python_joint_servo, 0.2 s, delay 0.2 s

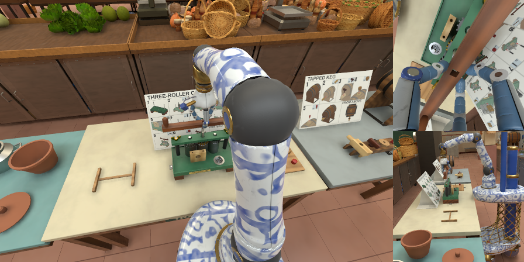R joints -27 16 -20 92 5 75 1, 485 74 264, -4 -1 -100, 100 8 -4, 28, tips 0 -27 147, 15 12 145, -15 13 145. Torso joints 459. Base. Head -5 48. Camera 18 144 722, 67 -6 -74, -9 -100 0
arm.servo_j([-0.466, 0.272, -0.357, 1.611, 0.088, 1.315, 0.019])
arm.gripper.move(0.028)
arm.move_thumb(0.000, -0.027, 0.147)
arm.move_index(0.015, 0.012, 0.145)
arm.move_middle(-0.015, 0.013, 0.145)
torso.move(0.459)
base.move(0.000, 0.000, 0.000)
head.move(-0.089, 0.837)

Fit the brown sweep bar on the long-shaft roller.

arm.servo_j([-0.473, 0.272, -0.351, 1.658, 0.090, 1.269, 0.028])
arm.gripper.move(0.013)
arm.move_thumb(0.000, -0.014, 0.142)
arm.move_index(0.009, 0.005, 0.142)
arm.move_middle(-0.011, 0.005, 0.142)
